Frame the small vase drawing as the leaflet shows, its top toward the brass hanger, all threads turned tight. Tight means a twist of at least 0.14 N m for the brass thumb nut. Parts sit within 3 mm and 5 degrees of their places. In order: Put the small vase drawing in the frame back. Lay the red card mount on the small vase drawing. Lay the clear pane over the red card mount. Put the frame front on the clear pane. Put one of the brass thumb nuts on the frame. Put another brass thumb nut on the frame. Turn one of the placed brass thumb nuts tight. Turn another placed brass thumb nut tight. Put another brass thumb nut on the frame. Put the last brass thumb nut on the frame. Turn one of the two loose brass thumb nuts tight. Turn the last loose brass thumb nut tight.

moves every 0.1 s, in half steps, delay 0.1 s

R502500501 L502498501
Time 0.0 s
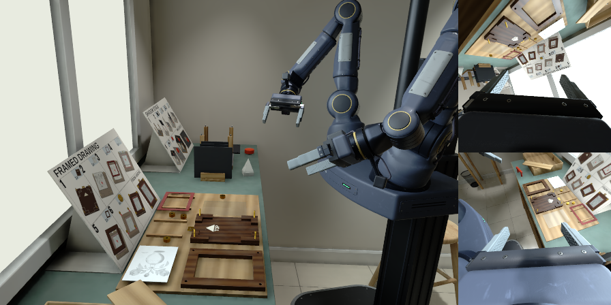C517 R544570565472556422405498532110e608475607 L538571448420550533446462425110e626479450

B503504496
B509513486
B518525472
B527536459
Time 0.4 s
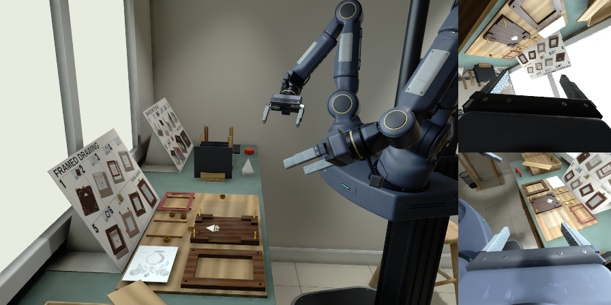C517 R544570565470556423406498535110e608475605 L534571448420550535444462426110e624479448

B532543452
B535547447
B534545449
B532542453
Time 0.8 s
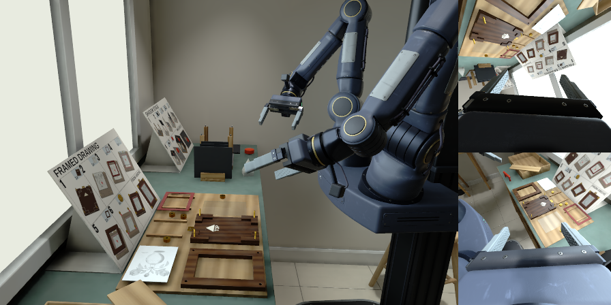C517 R539570556460556428412498548110e608475588 L513571441426550546434462435110e604479431

B524532464
B516522475
hold
hold
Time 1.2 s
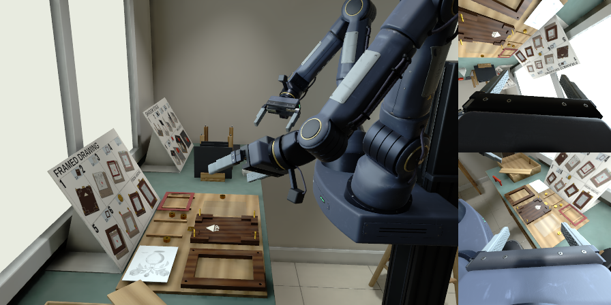C517 R534570550453556432417498556110e607475575 L497571439431550553428462441110e585479419

hold
hold
hold
hold
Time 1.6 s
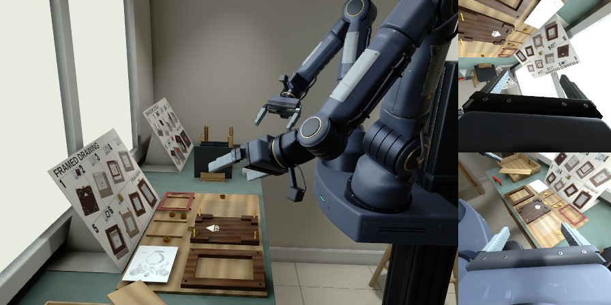C517 R534570551453556432417498556110e607475574 L498571439431550552428462441110e584479418

hold
R500500500
R490502497501498498500 L495502502499502497500
R478508496503494495500 L484508505499506493500
R456516489508488488500 L466518510495512487500
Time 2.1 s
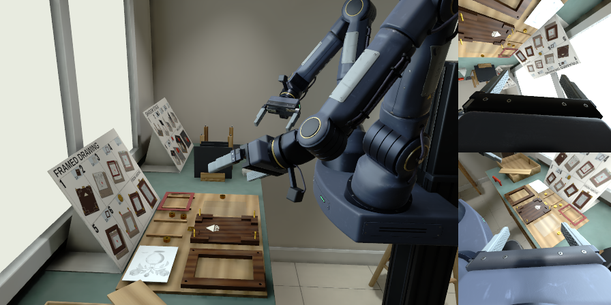C517 R534571550454557432417498555110e606475575 L498571439431550553428463442110e583479418

R434524485512484486500 L453526515494516481500
R416530481515482483500 L443536516492518476500
R408536479517482479500 L440544517486520473500
R408542479520482481500 L442548514482520473500
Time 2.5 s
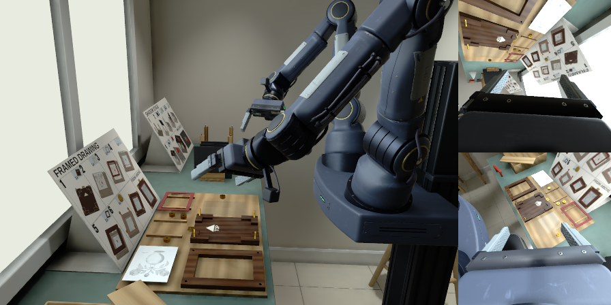C517 R521575548467566432411503546110e592478584 L488577442444561557418471451110e572482415

R409548482526482484500 L445550513478518476500
R412552483529482487500 L450554511475518479500
R411554485530484488500 L451556509472518480500
R412558488533484492500 L452556507471516481500
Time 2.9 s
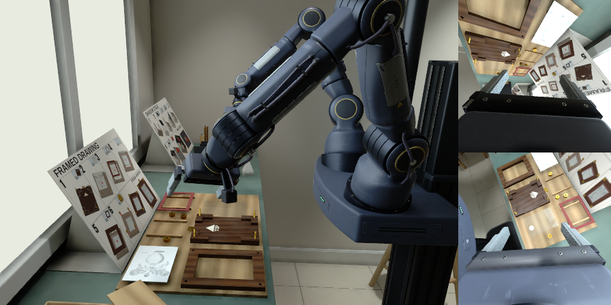C517 R501585544485580441406508534110e567486588 L476588445465577553408480467110e554489419

R414560489534484494500 L453556506470516485500
R414562489536484500500 L454558506466516488500
R416562490537484503500 L455560505465516489500
R416562490537484507500 L456558503463514493500
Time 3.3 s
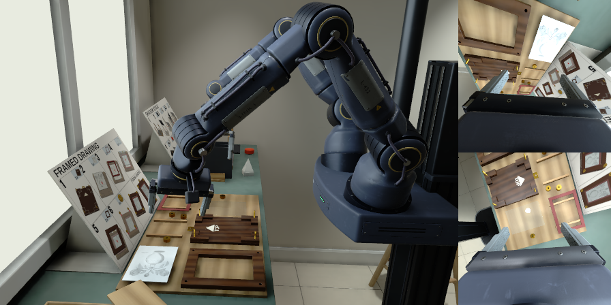C517 R482598541496592461403506524110e545495577 L466600446481591538402486483110e537496430

R413566491538484510500 L454560502462514495500
R412568492537484511500 L454558504462516497500
R417568492535484511500 L456560503462516497500
R438568494528486503500 L470564503470512492500
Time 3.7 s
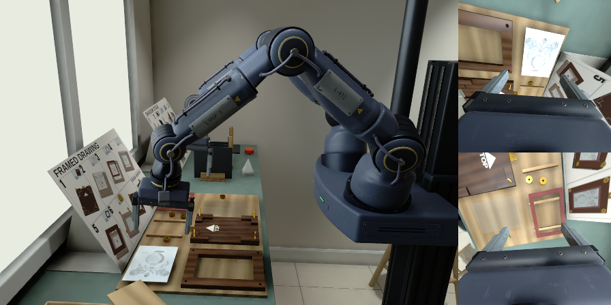C517 R464612539494599485401496513110e530507560 L456613447488598515401488497110e525507444

R465564498519490494500 L487562500483506485500
R488550501510496489500 L496548498492504485500
R501530503504498491500 L503530499496502489500
R505512503501500494500 L504512500
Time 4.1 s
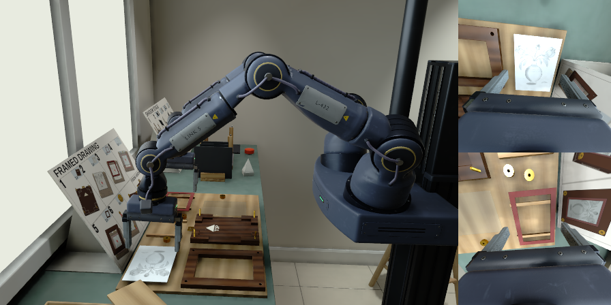C517 R455625537498600500400498505110e520522550 L451625447497600500400497505110e517520453

R504504502 L504502502501500498500
hold
hold
R502498501
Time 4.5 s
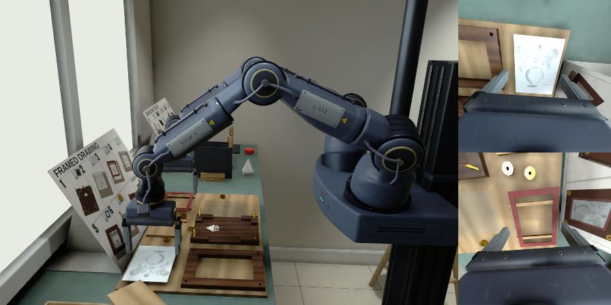C517 R455627538500600500400500505110e519524549 L452627447500600500400500505110e516523453

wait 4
R504496502 L503496499
hold
hold
hold
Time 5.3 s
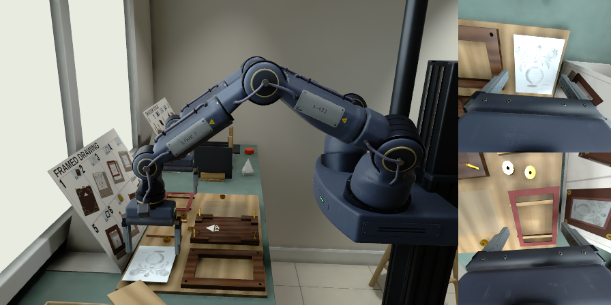C517 R455627538500600500400500505110e519524549 L452627447500600500400500505110e516522453

R501506498 L500506500
R501516498 L500516500
R498528499 L498526499500498500500
R500532500 L498530499
R500526500499502502500 L500526500
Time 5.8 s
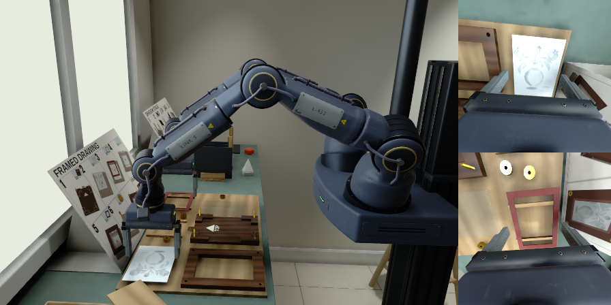C517 R455630538500600500400500505110e518527549 L451630447500600500400500505110e515525453

R502516501 L500516500
R502508501 L503508499
hold
hold
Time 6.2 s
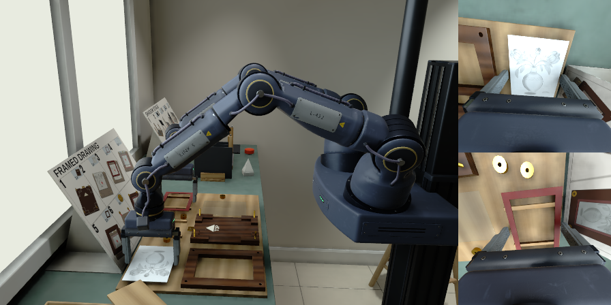C517 R454635538500600500400500506110e517529549 L451634447500600500400500504110e514528453

L502498501
R503498499500500500492 L502498501500500500492
hold
hold
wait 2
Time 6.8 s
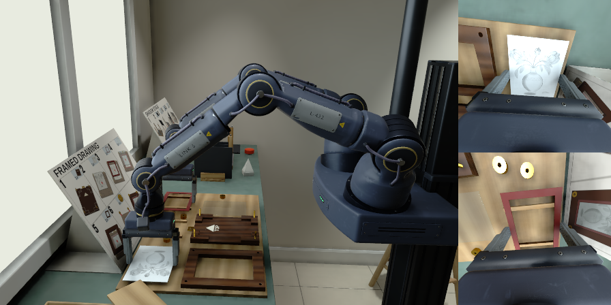C517 R454635538500600500400500506104e517529549 L451635447500600500400500504105e514528453

L502498501500500500497
R502498501500500500497
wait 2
L503488499
L502474501
L505448503499504502500
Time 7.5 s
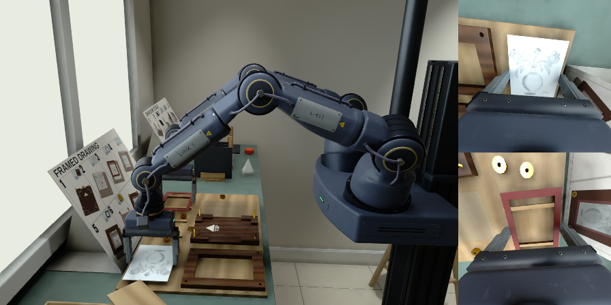C517 R454635538500600500400500506104e517529549 L451633447500600500400500504104e514528453

L513432511500512500500
L537442534500534500500
L560464559500558500500
L575480573500572500500
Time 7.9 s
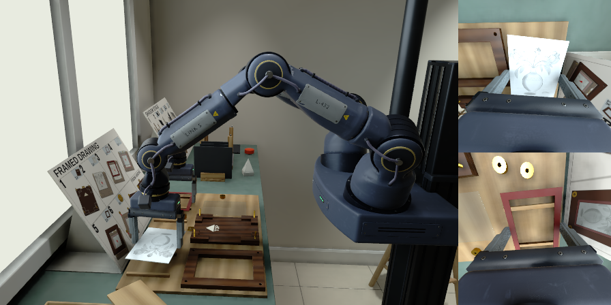C517 R454635538500600500400500506104e517529549 L456622451500600500402500521104e518518454

L576484571500572500500
L577488574500574500500
L577492574500574500500
L577498574499574497500
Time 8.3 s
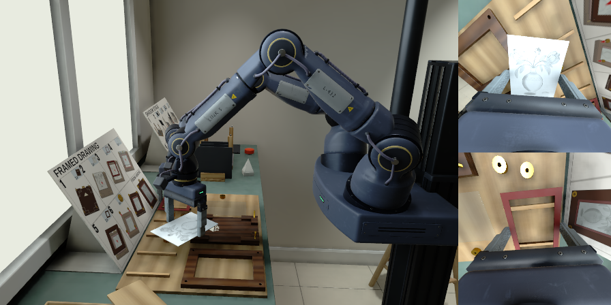C517 R454635538500600500400500506104e517530549 L472620467499600500427499568104e526506457

L578502572499574497500
L579506575500576500500
L575506573500574500500
L568512565500566500500
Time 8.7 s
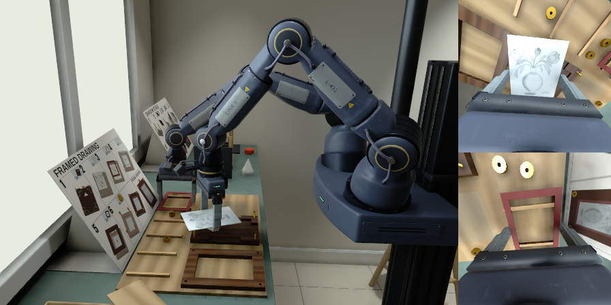C517 R454635538500600500400500506104e517530549 L487620482500600500473500596104e531500461

L557518552501554498500
L534522530501530498500
L514522512500512500500
L504514502
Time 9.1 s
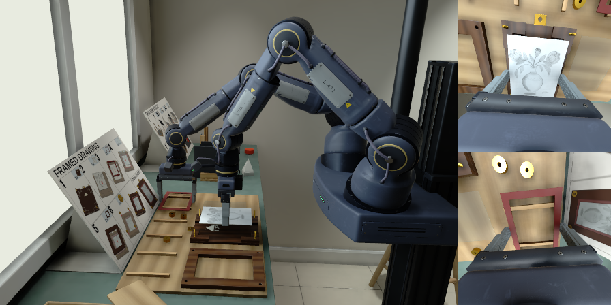C517 R454635538500600500400500506104e517530549 L497624491500600500505500600104e532500466

hold
hold
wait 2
L500508500500498500500
L500520500
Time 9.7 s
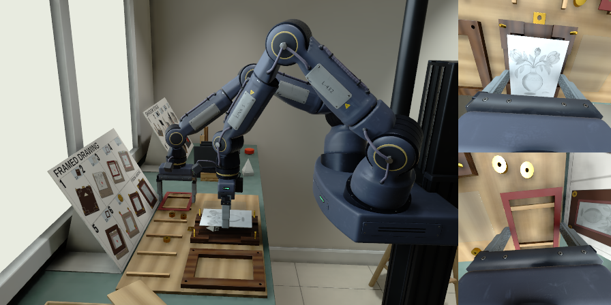C517 R454635538500600500400500506104e517530549 L497626491500600500505500600104e532501467

L501534498
L501538498
L501528498500498500500
L503516499
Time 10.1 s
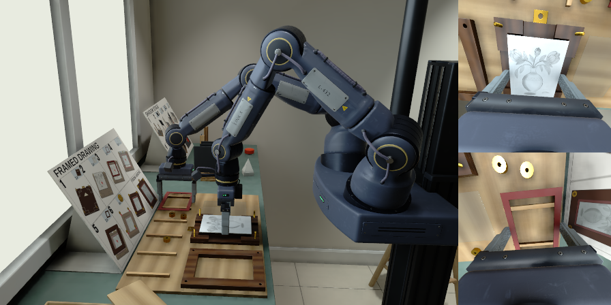C517 R454635538500600500400500506104e517530549 L497632491500600500504500600104e529505469

L503506499
L503504499
hold
hold
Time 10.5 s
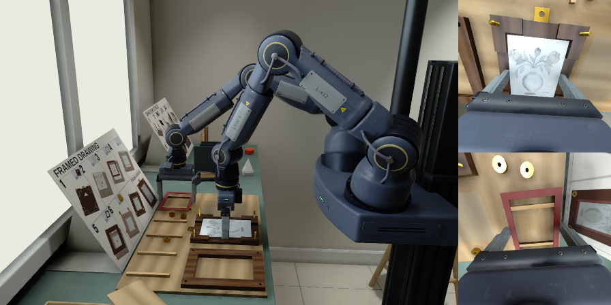C517 R454635538500600500400500506104e517530549 L497634491500600500504500600104e527507469

hold
L500498500500500500506
hold
hold
hold
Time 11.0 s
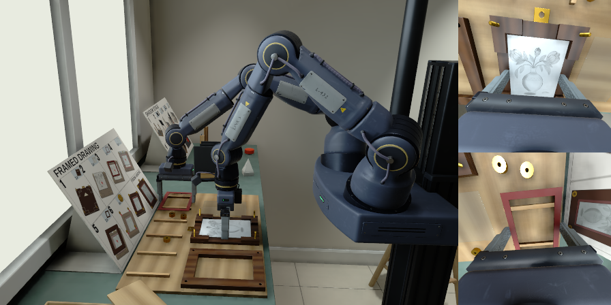C517 R454635538500600500400500506104e517530549 L497634491500600500504500600106e527507469

hold
hold
R502492501 L503492499
R502478501 L503478499
R507456495500494500500 L503456495501500503495
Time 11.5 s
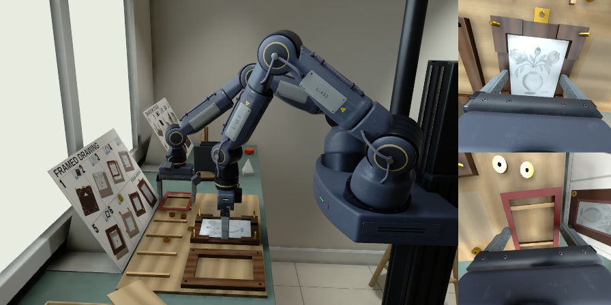C517 R454634538500600500400500506104e517529549 L497634491500600500504500600110e528506469

R515434483500486500500 L504432487503500508500
R535434461500466500500 L508424462505500518474
R560454438502440501500e526444493 L511436432506500528500
R576476419502422501500 L517452408505500531460
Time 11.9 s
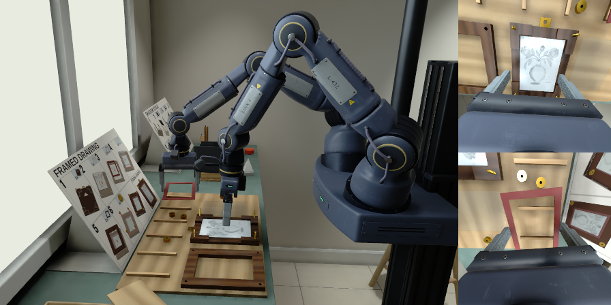C517 R459622533500600500401500488104e521520548 L497620485491600502504498600094e535496464

R581486413500416500500 L522462397503500526500
R581490413501414498500 L524474393499500515476
R582496411501414498500 L526488388494500504500
R581502413500416500500 L528502393493500496500
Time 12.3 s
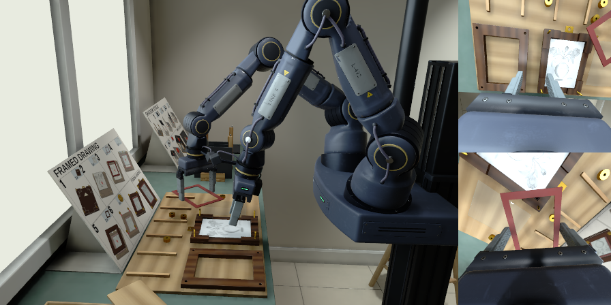C517 R476620514500600501426500433104e527510545 L501614464476597504504497600049e546486453

R580506415498416499500 L528510402492500494500
R579508416498418499500 L523510418493498496500
R573512425501426498500 L516508445495500497500
R557518443500444500500 L511504470496500498497
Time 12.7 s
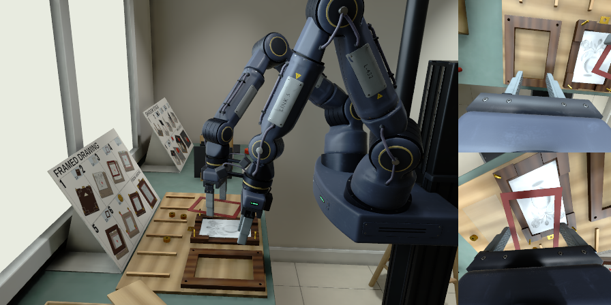C517 R491621497500600500476500403104e530507539 L506615445479598499504502600049e548485442

R530526470500470500500 L506502487
R510522494
R502512501
hold
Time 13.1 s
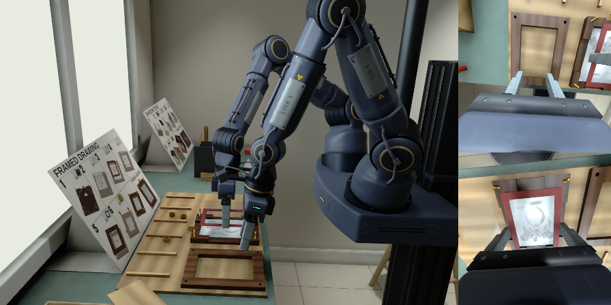C517 R497626491500600500496500400104e529510533 L507616442480598498504503600046e548486440

hold
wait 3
R501508503
R501520503
R501530503
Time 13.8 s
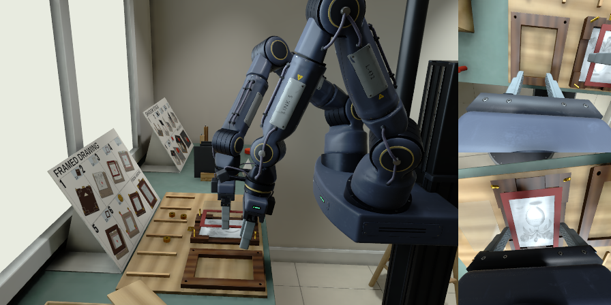C517 R497627491500600500495500400104e529510533 L507616442480598498504503600046e548486440

R499534502
R501528503500502500500
R502516501e491514505
Re495508506
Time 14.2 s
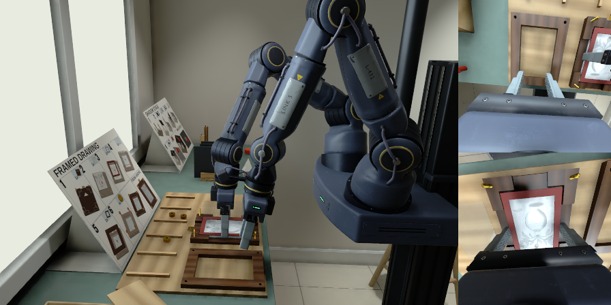C517 R497634491500600500495500400104e527514531 L507616442480598498504503600046e548486440

R502500501
hold
hold
R502500501500500500506
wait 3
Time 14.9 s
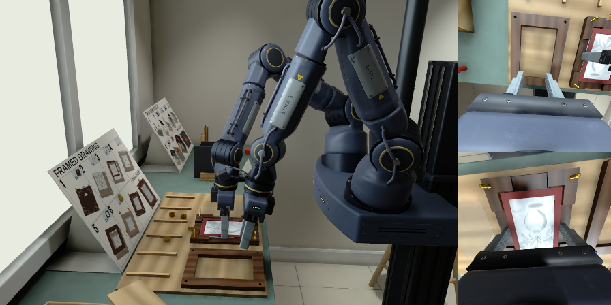C517 R497634491500600500494500400104e526515532 L507616442480598498504503600046e548486440

hold
hold
R502492501
R502480501
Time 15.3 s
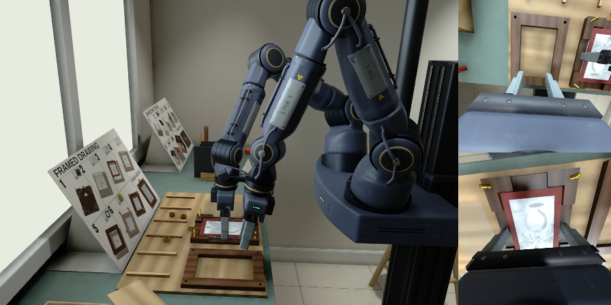C517 R497634491500600500494500400110e526515532 L507616442480598498504503600046e548486440

R500460504499500502500
R500438509497500505500
R499434529494500513500
R494450557488500523500
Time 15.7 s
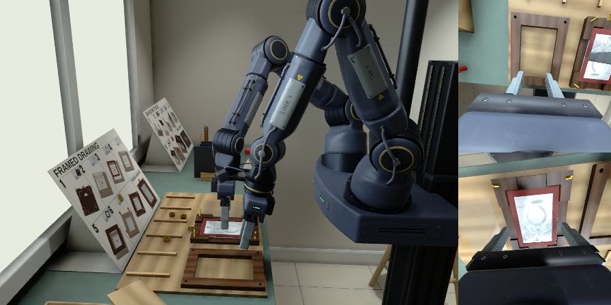C517 R496625492497600499494499400110e529510535 L507616442480598498504503600046e548486440

R492472583488500525500
R492482598493500519500
R495494605500500504500
R501510606506500487500
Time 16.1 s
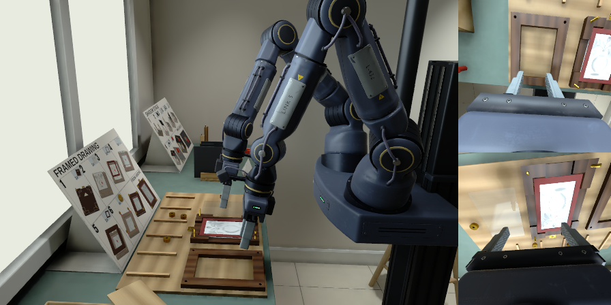C517 R495619509483598493495492400110e536498545 L507616442480598498504503600046e548486440

R506526597512500477500
R506534574511500474500
R505536545507500481500
R504532520504500491500
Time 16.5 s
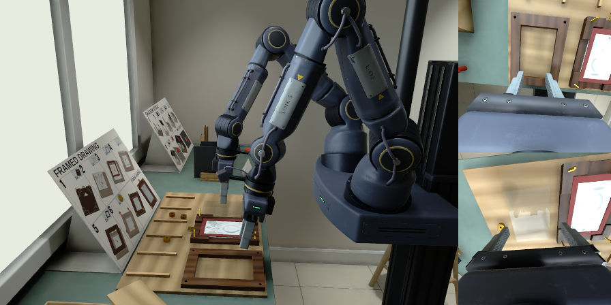C517 R495625527498600499495499400110e533502558 L507616442480598498504503600046e548486440

R504524506
R502510501500500500500
hold
hold
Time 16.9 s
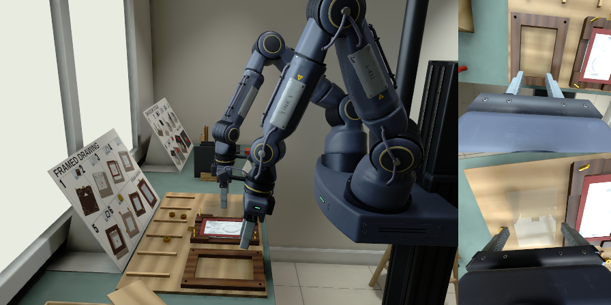C517 R496629528500600500495500400110e530506558 L507616442480598498504503600046e548486440

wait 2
R503508499
R503518499
R503528499
R500530500
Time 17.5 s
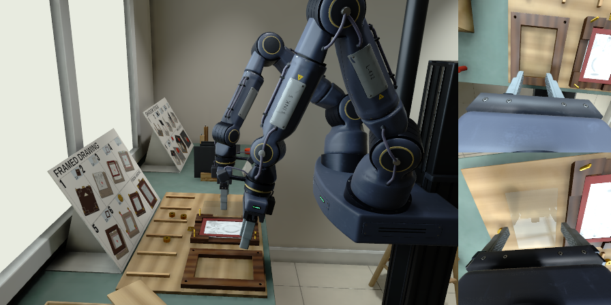C517 R496631528500600500495500400110e529507558 L507616442480598498504503600046e548486440

R502526501
R502518501
R502508501e492510503
R500504500e496506504
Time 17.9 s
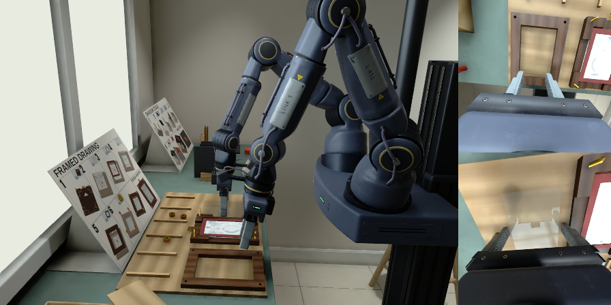C517 R496636528500600500495500400110e526511556 L507616442480598498504503600046e548486440

Re496504503
R502500501
hold
R502500501500500500492
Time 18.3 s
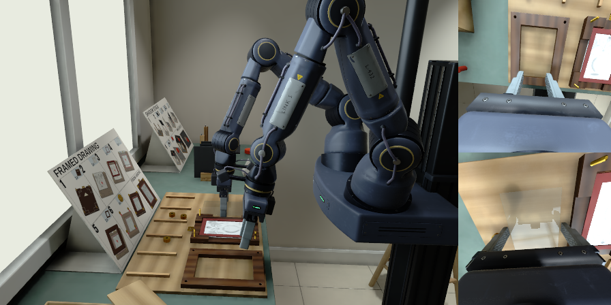C517 R496637528500600500495500400110e526511557 L507616442480598498504503600046e548486440

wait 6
R502500501500500500497
hold
hold
R502490501
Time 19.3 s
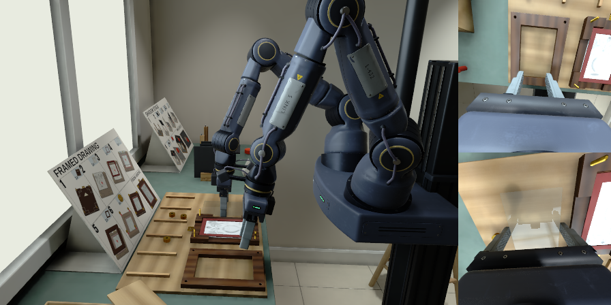C517 R495637528500600500495500400104e526511556 L507616442480598498504503600046e548486440

R502476501
R503450499
R502432492
R503436466
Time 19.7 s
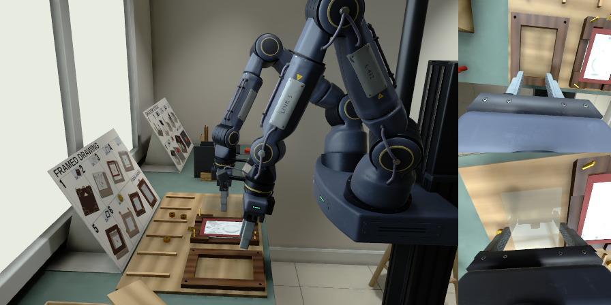C517 R496630528500600500495500400104e528508558 L507616442480598498504503600046e548486440

R503450435
R504468411
R506484402
R506496398e491518437
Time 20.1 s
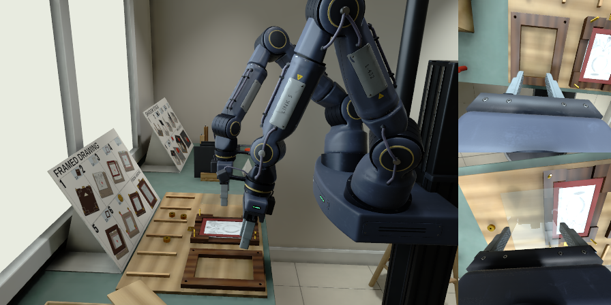C517 R496621514500600500495500400104e532503552 L507616442480598498504503600046e548486440

R506502398e489524437
R504510411
R504516428
R504522460
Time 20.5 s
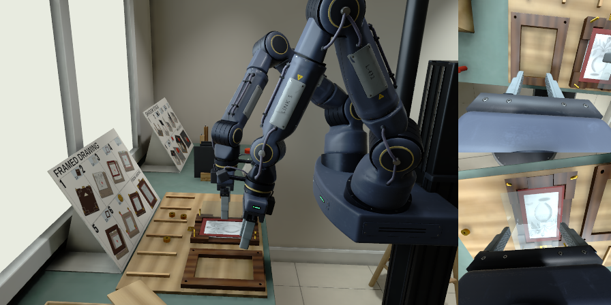C517 R497622494500600500495500400104e530507539 L507616442480598498504503600046e548486440

R503522486
R500514500
hold
hold
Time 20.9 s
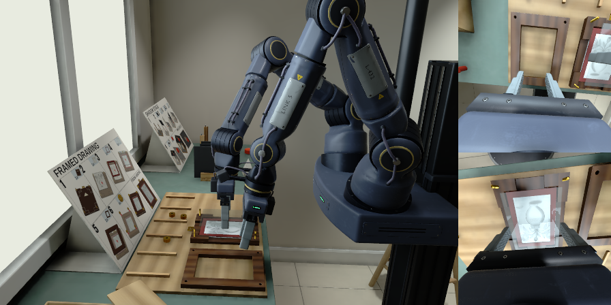C517 R497626491500600500495500400104e529510534 L507616442480598498504503600046e548486440

hold
hold
R501514503
R503528504
R503534504
